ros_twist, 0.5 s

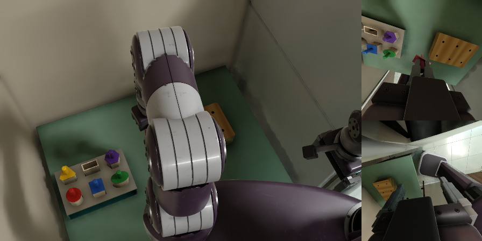R 229 -147 313, 0 0 -100, -91 -42 0, 94. L 350 267 203, 1 -2 -100, 57 -82 2, 12. Base. Camera -141 208 1175, 48 -1 -88, 7 -100 5

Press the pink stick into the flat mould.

right_twist: {linear: {x: -0.001, y: 0.001, z: 0.000}, angular: {x: 0.00, y: 0.00, z: 0.00}}
right_gripper: {position: 0.094}
left_twist: {linear: {x: -0.090, y: 0.217, z: 0.042}, angular: {x: 0.01, y: 0.00, z: 0.29}}
left_gripper: {position: 0.000}
cmd_vel: {linear: {x: 0.000, y: 0.000}, angular: {z: 0.000}}
